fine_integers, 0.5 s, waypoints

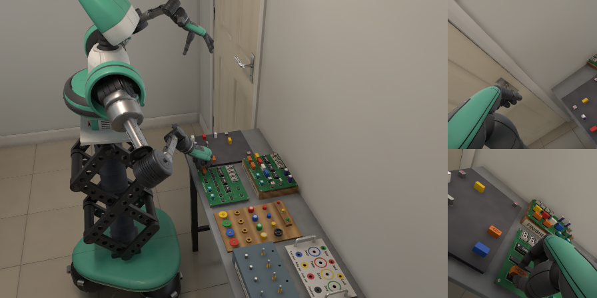R 338 -162 34, 6 1 -100, 100 -2 6, 1, tips 15 35 124, 16 58 125, 7 45 62, -10 43 56, -22 41 51. L 399 201 390, 0 0 -100, -100 0 0, 96, tips 15 12 123, 21 -106 124, 4 -106 125, -13 -107 122, -28 -104 102. Base. Camera 30 -1479 1119, 23 77 -59, 96 -27 2
33760,-16165,3358,22130,21709,775,127,1507,3545,12422,1577,5834,12541,675,4509,6238,-1011,4319,5551,-2172,4150,5073,39935,20092,39014,22215,-22206,-14,9600,1510,1200,12309,2108,-10568,12423,400,-10622,12529,-1252,-10688,12155,-2813,-10439,10221,0,0,0

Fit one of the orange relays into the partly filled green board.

33484,-16428,2985,22018,21777,629,0,1604,4763,12002,1775,4623,12132,671,4508,6223,-1025,4357,5523,-2127,4148,5074,39965,20098,39005,22216,-22205,-18,9600,1510,1198,12309,2108,-10568,12423,400,-10622,12529,-1252,-10688,12155,-2813,-10439,10221,2,-17,-2
